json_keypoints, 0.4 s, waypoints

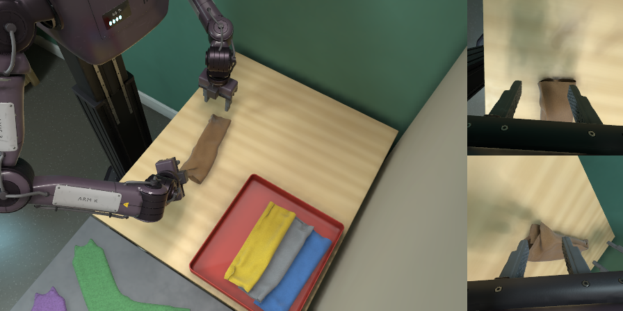R 267 -62 873, -32 54 -78, -68 44 59, 46. L 187 202 871, -4 -1 -100, 97 23 -4, 64. Base. Camera 722 -386 1957, -30 38 -88, 76 64 2
{"right": {"points": [305.7, -127.1, 966.3, 289.2, -76.4, 853.9, 244.7, -47.6, 892.5]}, "left": {"points": [191.5, 203.9, 990.4, 227.1, 212.1, 868.7, 145.9, 192.7, 872.3]}, "base": [0.0, 0.0, 0.000]}

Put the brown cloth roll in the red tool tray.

{"right": {"points": [307.1, -109.6, 978.8, 303.2, -69.8, 859.4, 239.1, -46.9, 893.3]}, "left": {"points": [195.2, 202.8, 993.2, 234.2, 213.2, 871.9, 149.0, 191.2, 874.6]}, "base": [-0.1, 0.1, 0.000]}
